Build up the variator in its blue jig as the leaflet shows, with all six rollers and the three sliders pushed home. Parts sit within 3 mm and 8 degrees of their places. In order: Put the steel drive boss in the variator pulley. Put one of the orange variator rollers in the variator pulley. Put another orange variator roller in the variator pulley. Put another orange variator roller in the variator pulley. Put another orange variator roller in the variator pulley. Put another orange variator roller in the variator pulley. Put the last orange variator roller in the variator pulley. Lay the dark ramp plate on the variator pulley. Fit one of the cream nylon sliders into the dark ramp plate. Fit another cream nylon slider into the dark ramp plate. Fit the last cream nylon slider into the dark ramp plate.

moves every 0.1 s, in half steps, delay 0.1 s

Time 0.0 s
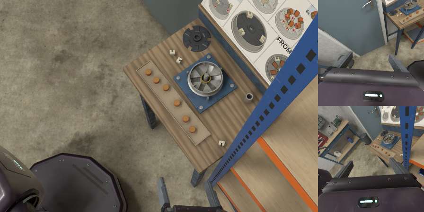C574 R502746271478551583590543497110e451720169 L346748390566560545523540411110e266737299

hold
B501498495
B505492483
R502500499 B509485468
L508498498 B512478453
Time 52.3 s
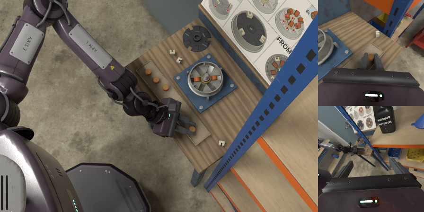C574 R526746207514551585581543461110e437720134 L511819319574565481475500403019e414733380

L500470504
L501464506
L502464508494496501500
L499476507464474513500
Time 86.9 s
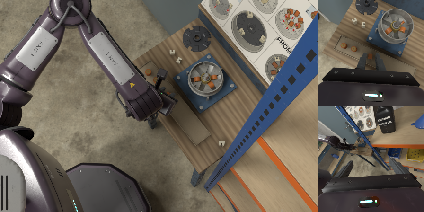C574 R526746207514551585581543461110e437720134 L491812347530585544583500445026e436716368

hold
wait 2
L498498501
L498500501
L498512501498502501500
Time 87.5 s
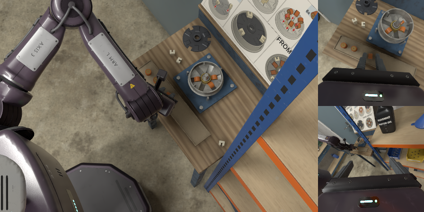C574 R526746207513551585581543461110e437720134 L491812347530585544583500445026e436716368

L498522501498504501500
L496522502e505506497
L496518502
L500514500
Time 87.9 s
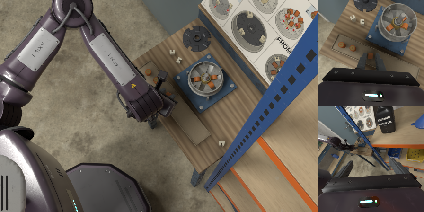C574 R526746207513551585581543461110e437720134 L491816347530585543582500443026e436717368

L498512501500500500481
L496508502
L496504500
hold
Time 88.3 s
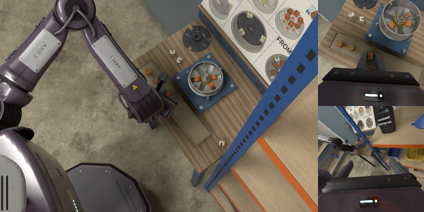C574 R526746207513551585581543461110e437720134 L492819347530585543582500443026e437718368

L498500501
hold
hold
hold
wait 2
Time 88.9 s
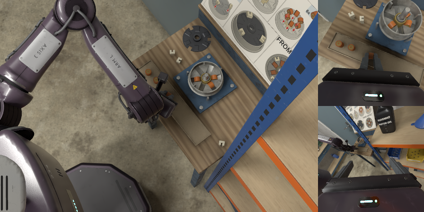C574 R526746207514551585581543461110e437720134 L492819347530585543582500443014e437719368

hold
L496500502
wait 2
L501470502
L511442503496498502500
L536434508486492508500
L561440512478486514500e506454485
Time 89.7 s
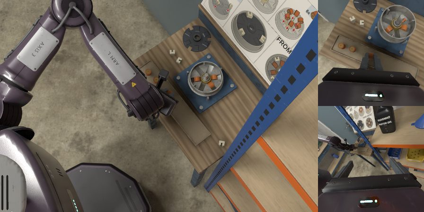C574 R526746207513551585581543461110e437720134 L493813347529586542583500444014e435715369

L576446513475484516500e523458471
L582454512474484514500e531482469
L572472511474486512500e539490463
L559488511480490509500e541492459
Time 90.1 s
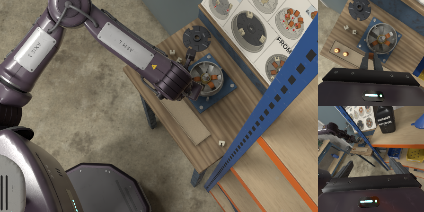C574 R526746207514551585581543461110e437719134 L509801350515595528589500454014e439708364

L536506508489494506500
L515520503
L502518504
L497506504499500498500
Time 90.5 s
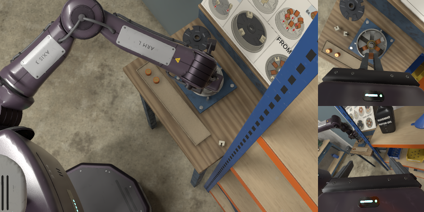C574 R526746207514551585581543461110e437719134 L518802351508598519591501459014e446709358

hold
L497498499
hold
hold
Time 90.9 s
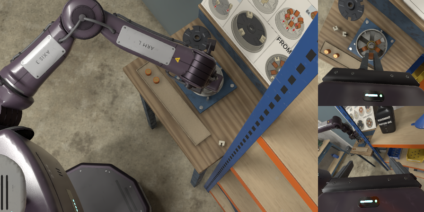C574 R526746207514551585581543461110e437719134 L518803352509598519591500459014e445709358

hold
hold
L498510501500498500500
L500520500
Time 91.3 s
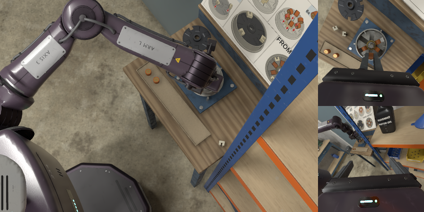C574 R526746207513551585581543461110e437719134 L518804352509598519591500459014e446709358

L499524498
L497524499
L496524502
L496520502
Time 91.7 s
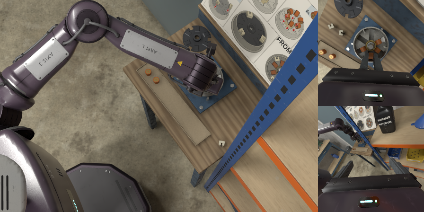C574 R526746207513551585581543461110e437719134 L519809351508598519591500459014e447712357

L496514502
hold
hold
L497492504
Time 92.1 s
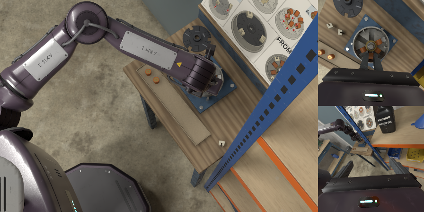C574 R526746207514551585582543461110e437719134 L519810351509598519591499460014e447713357

L496472502
L498462501
L496468500
L495480498
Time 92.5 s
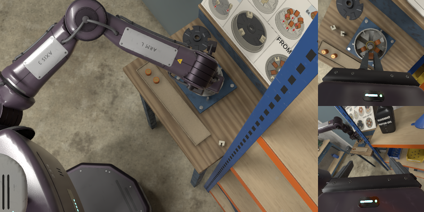C574 R526746207513551585581543461110e437719134 L519805352509598519591500459014e446711358

hold
hold
hold
hold
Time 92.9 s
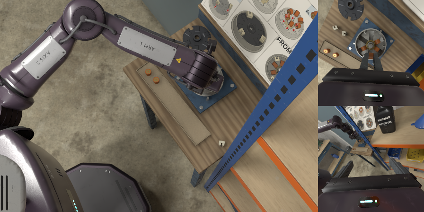C574 R526746207514551585581543461110e437719134 L519803351509598519591500459014e446710358

hold
hold
hold
L496510502
L496520502500498500500
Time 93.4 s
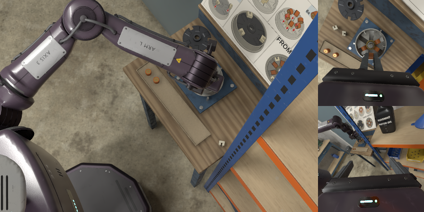C574 R526746207513551585581543461110e437719134 L519803351509598519591500459014e446710358

L496526502
L496524502
L496522500
L497520499
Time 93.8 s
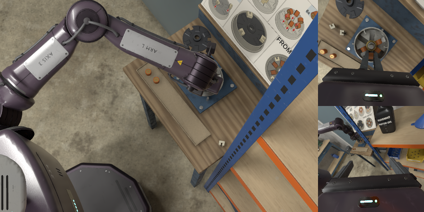C574 R526746207513551585581543461110e437719134 L519809351508598519592500460014e447713358

L498512501
hold
hold
hold
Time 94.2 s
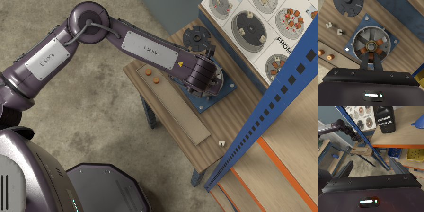C574 R526746207513551585581543461110e437719134 L519811351508598519592500460014e447715358

hold
L497498499500500500510
L497500499500500500504
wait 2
L498498501
L496498502
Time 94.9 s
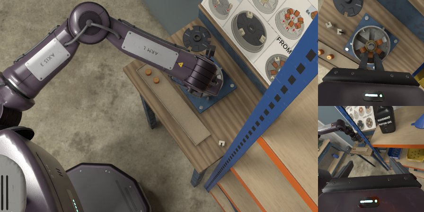C574 R526746207514551585581543461110e437719134 L519812351508598519592500460018e447715357

hold
hold
hold
L498492501
L498484501e502488495
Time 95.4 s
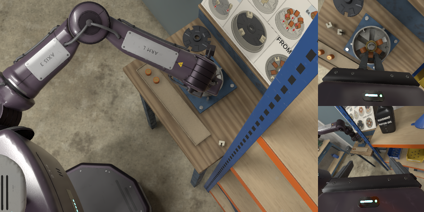C574 R526746207513551585581543461110e437719134 L519811351508598519592500460018e447715358

L496474500
L496468500500502500511
L488466507503508496500
L477470512504516491500
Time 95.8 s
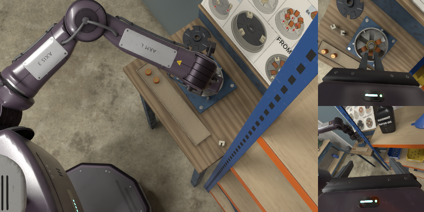C574 R526746207513551585581543461110e437719134 L518806351509598519591500459018e447711358

L466484516507524487500
L459500518509530484500
L458506519509532484500
L459506518509532484500
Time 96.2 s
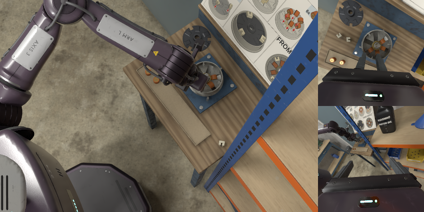C574 R526746207513551585581543461110e437719134 L511803355523595522581494442029e435707366

L460506515509532484500
L459506516509532484500
L459506516509532484500e414534543
L457506517509532484500e398550542
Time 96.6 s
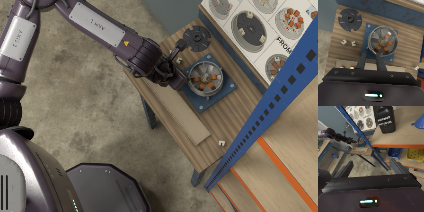C574 R526746207513551585581543461110e437719134 L502805358540589521563490423029e419708376

L457506517509532484500e396546532
L459504516509532484500e391548521
L458506514509532484500e388550511
L458506514509532484500e385548499
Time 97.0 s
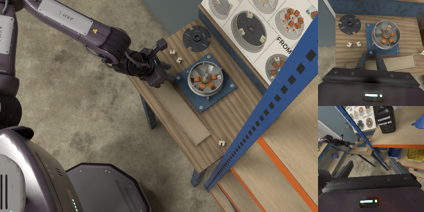C574 R526746207513551585581543461110e437719134 L493806362555582516541490409029e396719383

L458504514509532484500e393534488
L458504514509534484500
L458504511510534481500
L458506511510532481500
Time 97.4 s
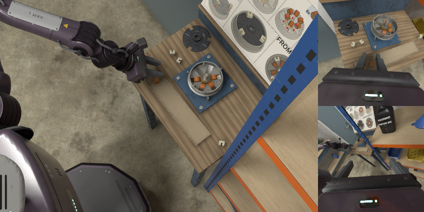C574 R526746207513551585581543461110e437720134 L484807365568573506516493402029e372727381

L460506510508530486500
L467506511508524489500
L478514505504516491500
L486520503503510494500
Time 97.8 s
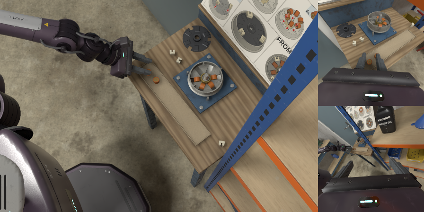C574 R526746207513551585582543461110e437720134 L476809367575566496496499400029e357730375

L494514501
L497504499500502500500
hold
hold
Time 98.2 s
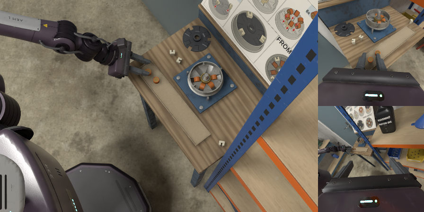C574 R526746207513551585581543461110e437719134 L475812367576565494492500400029e356730374

hold
hold
hold
L499498498
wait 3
L500514500
L500528500
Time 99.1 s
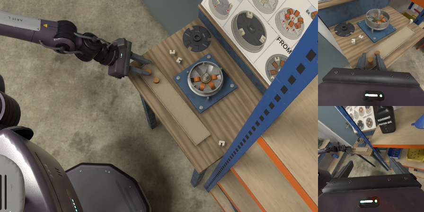C574 R526746207514551585581543461110e437720134 L475812367576565494492500400029e356730374

L499526498
L499518498
L496516500
L497512499500500500480
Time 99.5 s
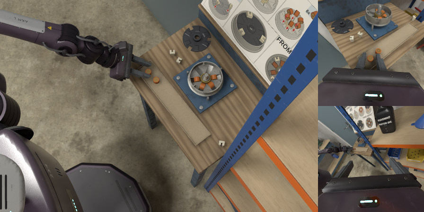C574 R526746207514551585581543461110e437720134 L476817367576565494492500400029e360730376

L499506498
L498502501
hold
L498500501
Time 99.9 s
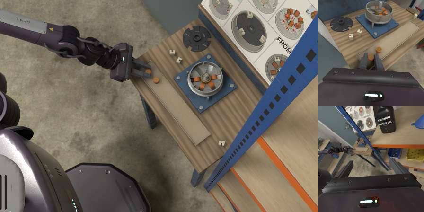C574 R526746207514551585581543461110e437720134 L476819367576565494492500400019e361730377

hold
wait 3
L498486501
L496472502
L498462505
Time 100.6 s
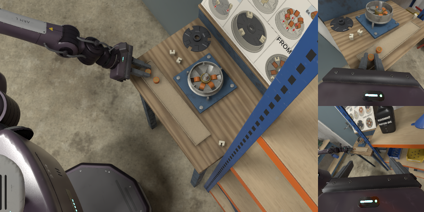C574 R526746207514551585581543461110e437720134 L476818367576565494492500400018e360730376

L499462507493496499500
L498476505464474506500
L496492502432450514500
L498500501419440519500
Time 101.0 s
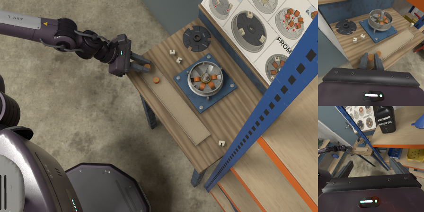C574 R526746207514551585582543461110e437720134 L475811368575565493501488401018e356730374

L498502501419438519500
L496500500421436523500
L495500498420434525500
L496500500421432527500
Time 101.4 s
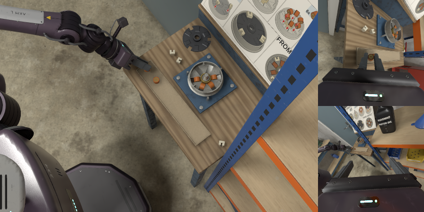C574 R526746207513551585581543461110e437720134 L475812369570570486548439437018e358729375

L496500500424432528500
L496500500426432531500
L496500500427432533500
L497500499430430534500
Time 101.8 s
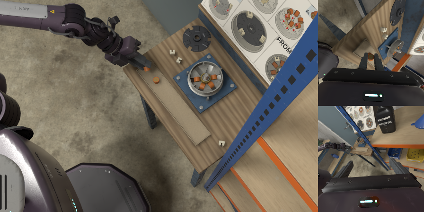C574 R526746207514551585581543461110e437720134 L475812369564573478576436511018e361729377

L498500501431428536500
L496500500432428537500
L496502500438432536500
L497516499462458523500
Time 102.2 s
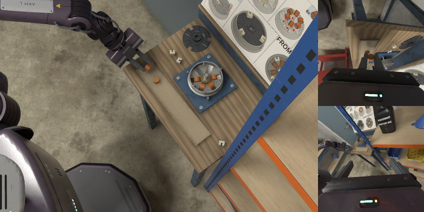C574 R526746207514551585581543461110e437720134 L474812369558576471563481575018e365728378

L497528499
L497528499
L499522498
L497518499
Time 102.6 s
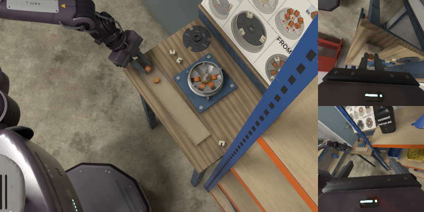C574 R526746207514551585581543461110e437720134 L474817369556577469549500587018e368729379

L497514499500498500510
L497508499500498500507
hold
hold
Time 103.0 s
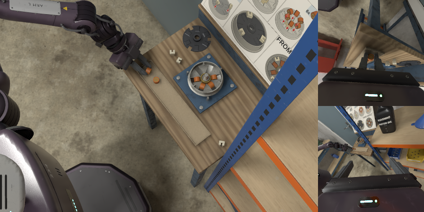C574 R526746207514551585581543461110e437720134 L474820369556577469548500588018e369729380

L500496500
L500484500503498501500
L501474497508496502500
L500476496515494506500
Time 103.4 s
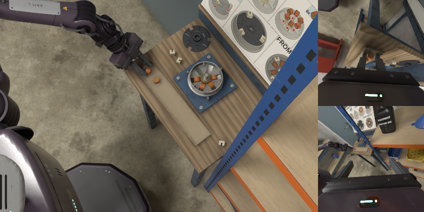C574 R526746207514551585581543461110e437720134 L474819369556577470547500588025e369729380

L502482495518492508500
L504486495518490508500
L504490495519496506500
L501496497535526501500
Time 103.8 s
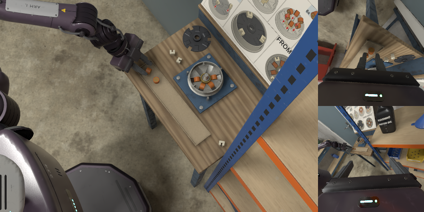C574 R526746207514551585581543461110e437720134 L475815368553583483542491590025e368728379

L497498499552556499500e517492507
L499498498556570499500
L500500500557574501500
L498502501557574503500
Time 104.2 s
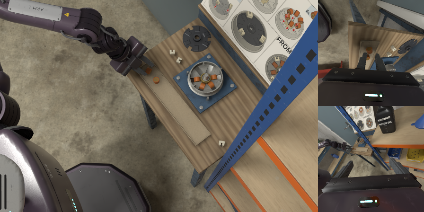C574 R526746207514551585582543461110e437719134 L475814367549587495569464562025e371727380

L498500501556574506500e524492507
L499498498554574507500
L499498498553574510500
L497500499553574514500e533488502
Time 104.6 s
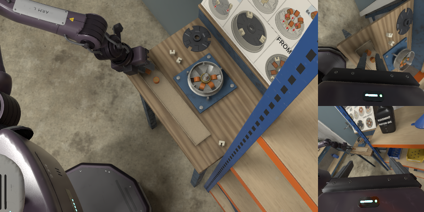C574 R526746207514551585581543461110e437719134 L475815368546589506589454496025e376726382

L498500501550570516500
L500496500541538516500
L497494499531502515500
L498492501526486511500
